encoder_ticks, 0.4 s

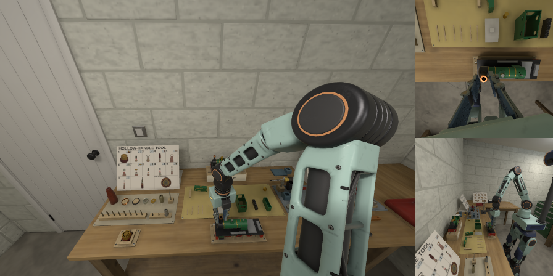R joints 30 26 45 129 -33 36 -155, 393 58 139, 1 -1 -100, 27 -96 2, 27. Torso joints 452. Base. Camera 11 131 760, 88 -3 -48, -3 -100 0
2385,2344,2559,3516,1667,2460,281,27,452,0,0,2048

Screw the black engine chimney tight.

2385,2345,2560,3514,1667,2461,277,12,452,0,0,2048
